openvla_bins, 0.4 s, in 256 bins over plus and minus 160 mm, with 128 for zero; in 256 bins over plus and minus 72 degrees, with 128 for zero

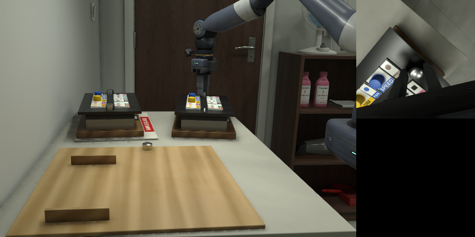R 90 -99 1342, -2 97 23, 51 -18 84, 33. Base. Camera 308, 2 -97 -23

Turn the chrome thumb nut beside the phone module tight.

128 128 128 128 128 128 28 128 128 128
